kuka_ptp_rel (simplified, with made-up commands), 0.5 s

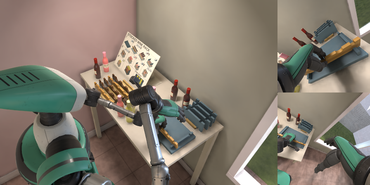R joints 101 52 -56 122 -100 108 -117, 396 -153 437, 0 0 -100, 100 0 0, 96, tips 15 -12 123, 21 106 124, 4 106 125, -13 107 122, -28 104 102. L joints 42 24 -62 102 1 -83 72, 524 46 68, 19 2 -98, -96 -19 -19, 6, tips 15 -38 123, 23 -59 125, 6 -59 124, -9 -41 57, -20 -38 54. Torso joints 344. Base. Camera 87 -576 1093, 31 64 -70, 91 -42 1

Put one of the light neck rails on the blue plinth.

L: PTP_REL {A1 1.22, A2 -1.33, A3 2.97, A4 -3.98, A5 8.06, A6 0.40, A7 -4.24}
L: GRIP(0.0)
